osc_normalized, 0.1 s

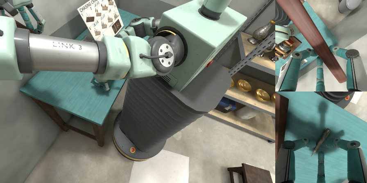R 312 198 819, 0 0 -100, -32 95 0, 30, tips 0 -23 132, 20 12 133, -19 11 133. L 407 401 1204, 0 0 -100, -22 98 0, 27, tips 0 33 147, 11 -11 142, -11 -11 143. Base. Camera -86 479 1522, 27 -50 -83, -70 -69 18

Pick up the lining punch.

[0.001, -0.002, -0.028, 0.000, 0.000, 0.000, 0.57, 0.000, 0.000, 0.000, 0.000, 0.000, 0.000, 0.000, 0.000, 0.000, 0.000, 0.000, 0.000, 0.000, 0.000, 0.000, 0.84, 0.000, 0.000, 0.000, 0.000, 0.000, 0.000, 0.000, 0.000, 0.000, 0.000, 0.000, 0.000]
